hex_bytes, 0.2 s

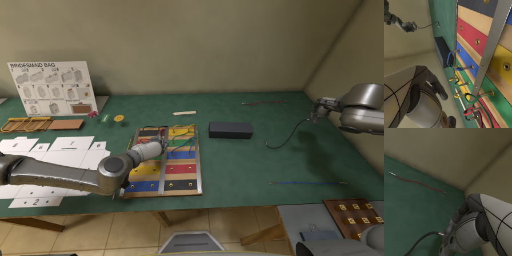R 537 472 465, 1 100 3, 36 -3 93, 0, tips 18 43 123, 19 59 123, 7 49 68, -11 47 60. L -164 522 377, -19 48 86, -98 -1 -21, 20, tips 16 -26 122, 17 -76 123, 7 -47 80, -11 -44 71. Base. Head -2 49. Camera 629, 0 75 66, 100 0 0

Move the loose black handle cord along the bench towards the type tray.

6C08689B97FE7FA830FFF800800800800800800800800800800800800800800800800800800CE6800800800800800800800800800800800800800800800800800
